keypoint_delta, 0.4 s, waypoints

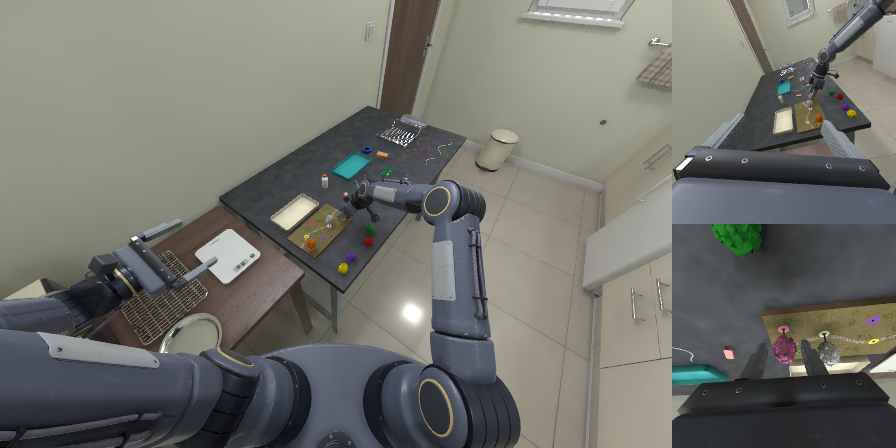R 35 687 631, -38 86 34, -64 2 -77, 47. L -325 423 294, 53 24 82, 70 43 -57, 110. Camera 741, 0 77 64, 100 0 0

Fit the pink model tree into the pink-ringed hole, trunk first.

R516451487499501499499500499 L500500500500500500500500500
